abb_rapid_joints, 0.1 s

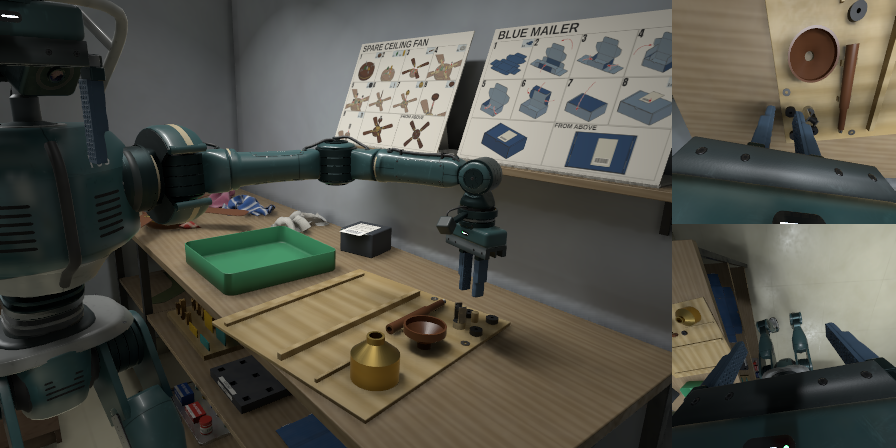R joints 150 20 -119 83 -36 97 -129, 404 -99 424, 0 0 -100, 0 -100 0, 110. L joints 94 69 -94 62 92 -90 61, 477 568 130, 1 0 -100, -93 37 -1, 26. Torso joints 353. Base. Camera 876 -205 477, -67 69 -26, 72 70 1
T_ROB_R: MoveAbsJ [149.7,20.5,-119.1,82.8,-36.3,96.8,-129.2], vmax, fine, tool0;
T_ROB_R: g_MoveTo 110.0;
T_ROB_L: MoveAbsJ [93.9,68.7,-94.2,61.6,91.5,-89.8,61.4], vmax, fine, tool0;
T_ROB_L: g_MoveTo 26.0;
Set_torso [353.4];
Set_base [0.0,0.0,0.0];

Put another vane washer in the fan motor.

T_ROB_L: MoveAbsJ [89.3,67.3,-94.3,60.3,92.3,-85.2,60.8], vmax, fine, tool0;
T_ROB_L: g_MoveTo 30.8;
Set_base [-0.1,0.0,0.0];
